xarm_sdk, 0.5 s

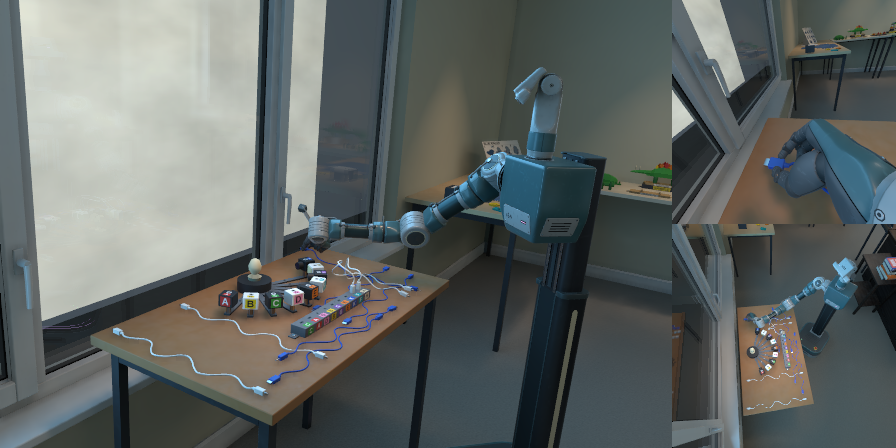R 565 -603 53, 38 -57 -73, -80 -60 6, 4, tips 17 34 123, 17 60 124, 7 45 63, -10 43 56, -22 41 51. Base. Camera 1022 1412 714, -26 -93 -26, -97 25 7
arm.set_servo_cartesian([565.4, -603.3, 53.1, 175.5, -43.0, -49.9])
arm.set_gripper_position(35)
arm.move_thumb(17.0, 33.6, 123.0)
arm.move_index(17.1, 60.3, 124.2)
arm.move_middle(6.8, 44.8, 62.8)
arm.move_ring(-10.1, 42.5, 56.1)
arm.move_little(-21.7, 41.5, 51.0)
base.move(0.0, 0.0, 0.0)

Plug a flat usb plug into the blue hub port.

arm.set_servo_cartesian([526.9, -563.0, 130.3, 177.1, -31.7, -27.9])
arm.set_gripper_position(0)
arm.move_thumb(19.8, 54.4, 115.5)
arm.move_index(19.2, 40.1, 116.3)
arm.move_middle(6.8, 44.9, 62.7)
arm.move_ring(-10.5, 42.2, 55.6)
arm.move_little(-21.3, 41.5, 51.0)
base.move(-0.1, 0.1, 0.0)
